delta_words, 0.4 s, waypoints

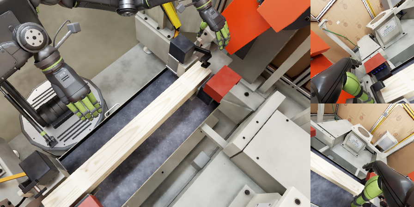R -197 609 289, 0 100 0, 71 0 -71, 96, tips 15 -12 123, 21 106 124, 4 106 125, -13 107 122, -28 104 102. L 248 732 623, 14 98 -13, -70 19 69, 96, tips 15 12 123, 21 -106 124, 4 -106 125, -13 -107 122, -28 -104 102. Camera 1526, 2 91 41, 100 -2 0

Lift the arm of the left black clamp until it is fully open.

R tipaway 0 L right 2 down 21 near 4 cw 1 close 15t500489501i500511501m500512500r500512500l500509505
